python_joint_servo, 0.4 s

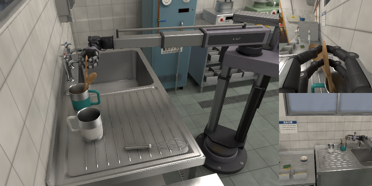R joints 52 228 263 89 -83 -4, 854 -643 259, 86 51 -2, 51 -86 8, 0, tips 19 -11 145, 18 5 144, -18 9 145, -18 -8 145. Torso joints 828. Camera 1510 76 736, -69 -44 -57, -53 85 -1
arm.servo_j([0.914, 0.228, 0.263, 1.550, -1.450, -0.072])
arm.gripper.move(0.000)
arm.move_thumb(0.019, -0.011, 0.145)
arm.move_index(0.018, 0.005, 0.144)
arm.move_middle(-0.018, 0.009, 0.145)
arm.move_ring(-0.018, -0.008, 0.145)
torso.move(0.828)

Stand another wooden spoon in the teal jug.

arm.servo_j([0.913, 0.228, 0.263, 1.548, -1.449, -0.072])
arm.gripper.move(0.013)
arm.move_thumb(0.019, -0.019, 0.145)
arm.move_index(0.018, 0.014, 0.145)
arm.move_middle(-0.018, 0.017, 0.145)
arm.move_ring(-0.018, -0.017, 0.145)
